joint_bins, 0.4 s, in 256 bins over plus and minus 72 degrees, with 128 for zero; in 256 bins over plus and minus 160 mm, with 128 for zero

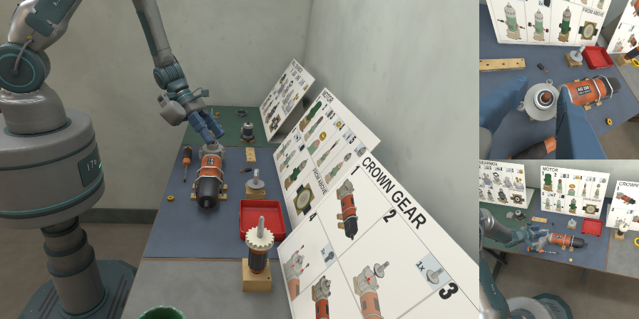R joints -19 34 131 -108 39 -29, 543 21 109, 56 -44 -70, -51 -85 12, 53. Torso joints 250. Base. Camera 586 -845 513, 6 87 -48, 100 -4 4

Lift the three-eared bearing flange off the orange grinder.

128 131 127 125 129 131 150 128 128 128 128
